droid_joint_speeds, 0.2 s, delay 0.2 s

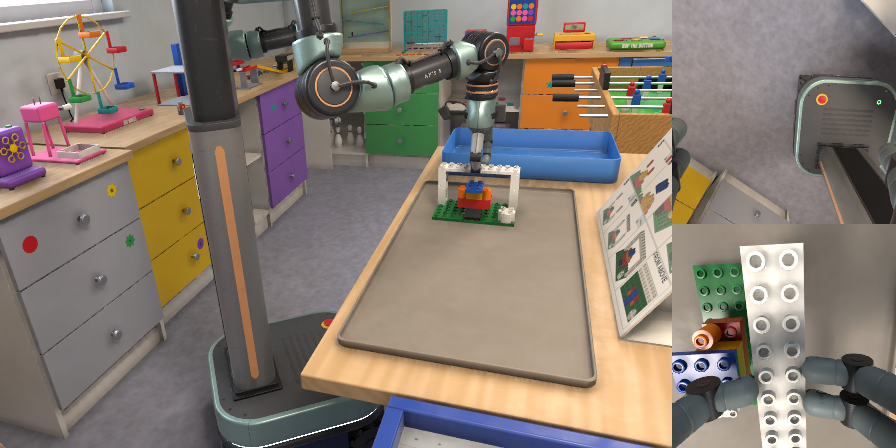R joints -6 16 108 16 -101 -48, 384 -306 850, 1 0 -100, 61 79 1, 26, tips 0 -24 128, 12 19 129, -12 19 129. L joints -33 19 131 16 -96 102, 241 281 862, 0 0 -100, 0 -100 0, 126, tips 0 75 145, 12 -74 147, -12 -74 147. Torso joints 810. Base. Camera -180 -1224 1222, 24 88 -42, 95 -29 -6

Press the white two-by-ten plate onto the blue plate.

[0.01, 0.02, 0.05, 0.03, -0.05, 0.02, 0.71, 0.000, -0.018, -0.001, 0.000, 0.018, -0.001, 0.000, 0.018, -0.001, 0.00, 0.00, -0.01, 0.00, 0.00, 0.00, 0.00, 0.000, 0.000, 0.000, 0.000, 0.000, 0.000, 0.000, 0.000, 0.000, 0.001, 0.000, 0.000, 0.00]
